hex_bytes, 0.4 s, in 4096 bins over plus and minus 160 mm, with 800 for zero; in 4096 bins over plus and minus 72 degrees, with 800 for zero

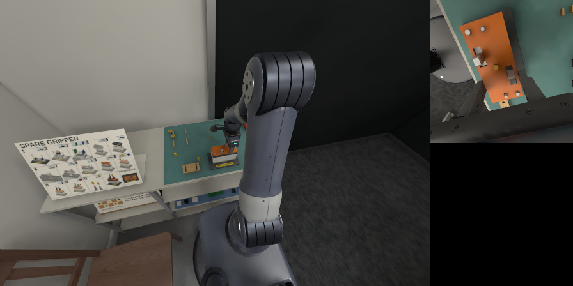R 82 613 453, 0 100 1, -22 -1 98, 57. Base. Head -13 52. Camera 733, 1 79 62, 100 -1 0

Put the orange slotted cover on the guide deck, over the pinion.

7FF80380D8077FD7FF579800800800800800
